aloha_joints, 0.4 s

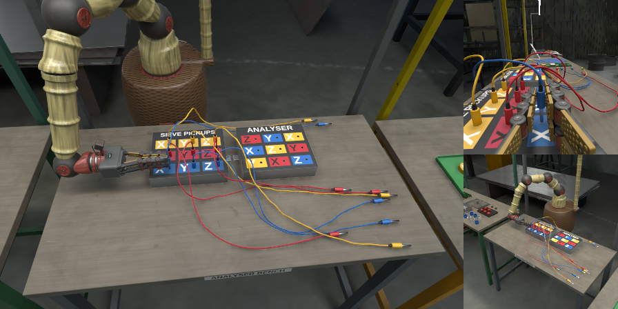R joints 27 42 35 81 65 100 20, 548 20 102, 0 100 0, 100 0 1, 13. Torso joints 184. Base. Camera 1169 145 809, -66 10 -75, 11 99 3
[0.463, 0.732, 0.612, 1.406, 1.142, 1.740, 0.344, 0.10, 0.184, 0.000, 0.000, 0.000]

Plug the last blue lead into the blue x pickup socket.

[0.462, 0.739, 0.615, 1.402, 1.142, 1.734, 0.340, 0.00, 0.184, 0.000, 0.000, 0.000]
